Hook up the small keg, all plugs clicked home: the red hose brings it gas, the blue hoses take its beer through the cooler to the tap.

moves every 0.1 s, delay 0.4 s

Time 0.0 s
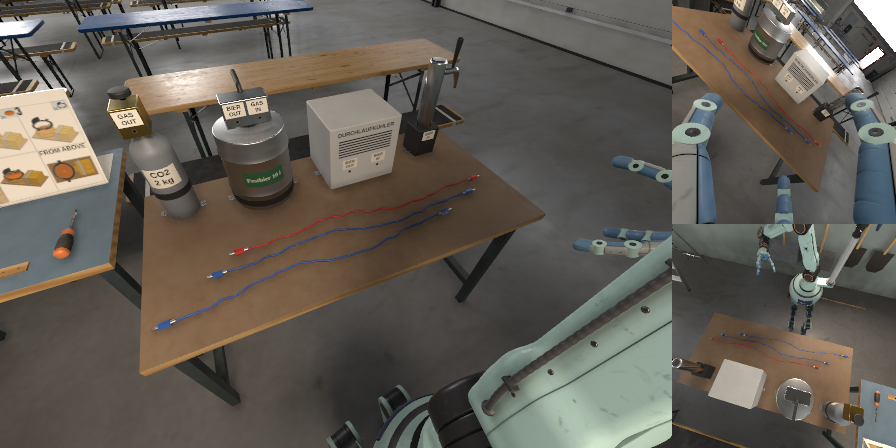C548 R609582330445542572574486565142t500418647i571541647m429541647e570511277 E468548

hold
B502502499
B506507495
B512514491
B519520487
B524526483
B528530480
B530532479
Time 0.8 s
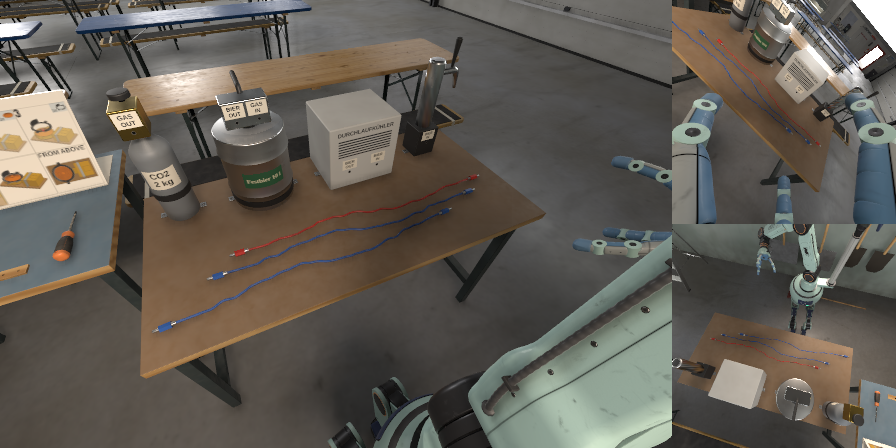C548 R609582330445542572574486565142t500418647i571541647m429541647e570511277 E468548

B531533478
B530533478
B529531479
B525527482
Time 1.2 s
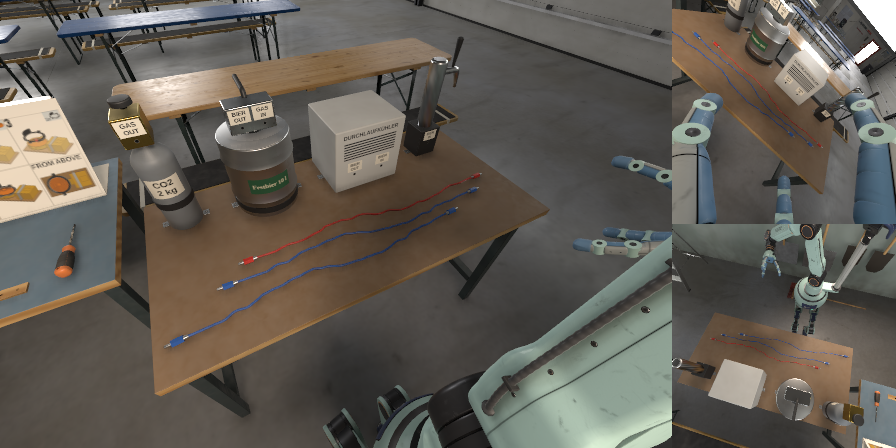C548 R609582330445542572574486565142t500418647i571541647m429541647e572511277 E468548

B521522485
B516517489
B510511493
hold
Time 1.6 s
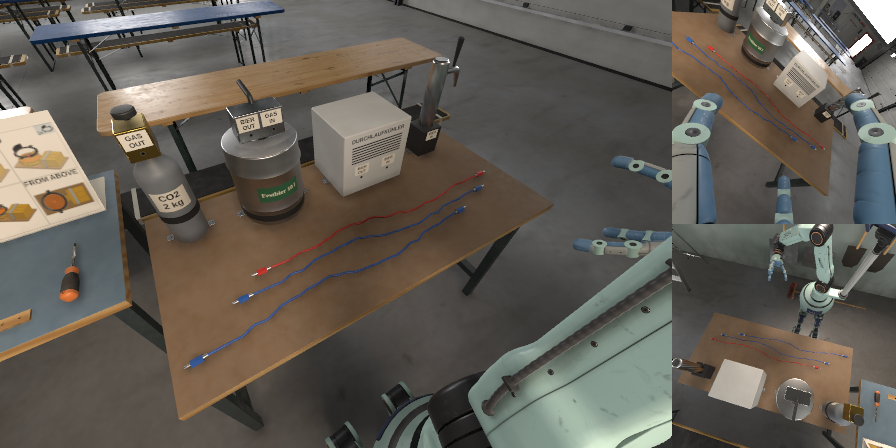C548 R609581330445542572574486565142t500418647i571541647m429541647e570511277 E468548

hold
hold
hold
hold
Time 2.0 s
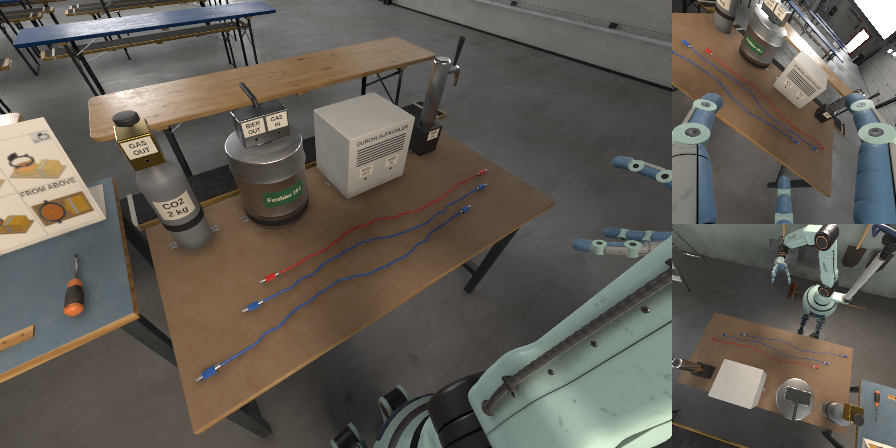C548 R609581330445543572574485565142t500418647i571541647m429541647e571511276 E468548

hold
hold
hold
E510500
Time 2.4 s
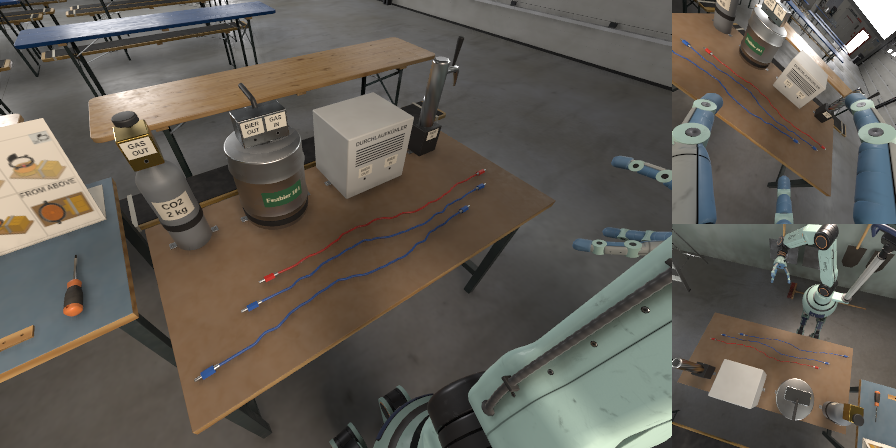C548 R609582330445542572574486565142t500418647i571541647m429541647e570511277 E468548

E534500
E563499
E581499
E576499
